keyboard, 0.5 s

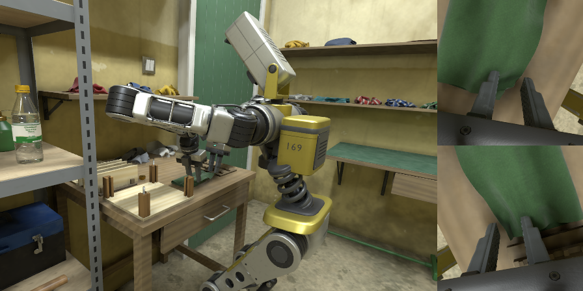R -3 345 1047, -15 97 -21, -70 4 71, 28. L -76 344 927, 15 97 21, 90 -4 -44, 28. Base. Camera 1182, 1 22 98, 100 -6 0

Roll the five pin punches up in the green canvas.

R> f5 L> f4
